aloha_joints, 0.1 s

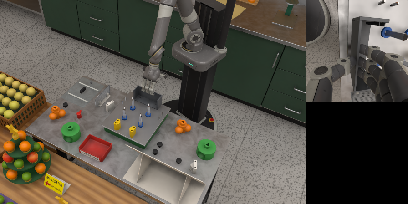R joints 37 18 40 138 -34 21 5, 472 18 163, 21 5 -98, 94 28 21, 0, tips 0 -14 175, 30 9 178, 0 8 178, -30 8 178. Torso joints 811. Base. Camera 1547 1016 1572, -52 -46 -72, -70 72 4
[0.641, 0.318, 0.696, 2.401, -0.591, 0.366, 0.091, 0.00, 0.000, -0.014, 0.175, 0.030, 0.009, 0.178, 0.000, 0.008, 0.178, -0.030, 0.008, 0.178, 0.811, 0.000, 0.000, 0.000]

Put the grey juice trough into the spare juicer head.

[0.614, 0.329, 0.667, 2.403, -0.609, 0.347, 0.118, 0.00, 0.000, 0.010, 0.163, 0.030, -0.002, 0.173, 0.000, -0.008, 0.170, -0.030, -0.003, 0.174, 0.811, 0.000, 0.000, -0.001]
